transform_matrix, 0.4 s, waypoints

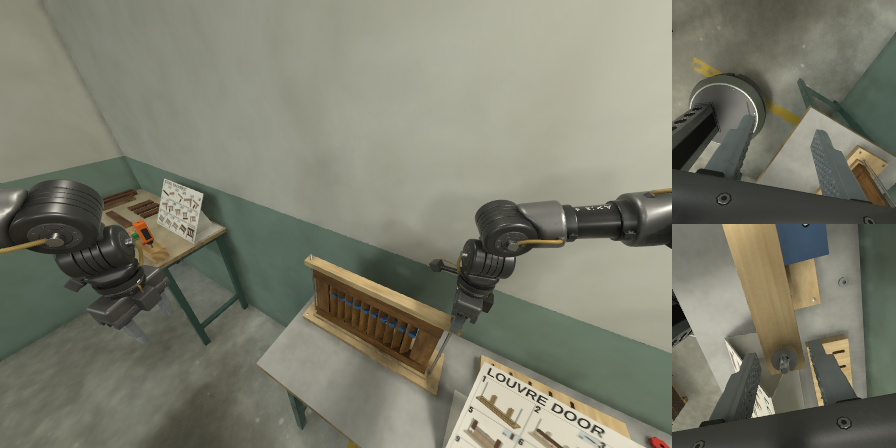R 436 -347 318, 0 -1 -100, 79 -61 0, 46. L 459 351 384, 0 0 -100, 94 -33 0, 54. Base. Camera 138 -10 836, 82 -9 -56, -11 -99 0
right matrix: 0.610 0.793 -0.004 0.436 0.793 -0.610 -0.010 -0.347 -0.010 0.003 -1.000 0.318; gripper: 0.046
left matrix: 0.329 0.944 0.001 0.459 0.944 -0.329 0.003 0.351 0.003 0.000 -1.000 0.384; gripper: 0.054
base: 0.000 0.000 0.000

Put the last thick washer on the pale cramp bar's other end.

right matrix: 0.753 0.658 0.008 0.445 0.658 -0.753 -0.012 -0.358 -0.002 0.015 -1.000 0.368
left matrix: 0.316 0.949 0.001 0.459 0.949 -0.316 0.006 0.352 0.006 -0.001 -1.000 0.383
